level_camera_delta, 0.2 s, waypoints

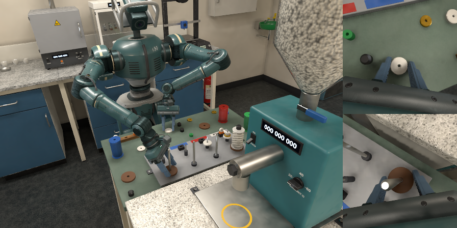R -40 671 735, 47 86 -17, -34 0 -94, 57. L -52 692 1059, -4 87 -50, -100 0 9, 39. Base. Camera 709, -3 50 87, 100 5 0

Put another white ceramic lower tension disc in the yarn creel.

R500502500500500500490 L500500500500500500490 B500500500
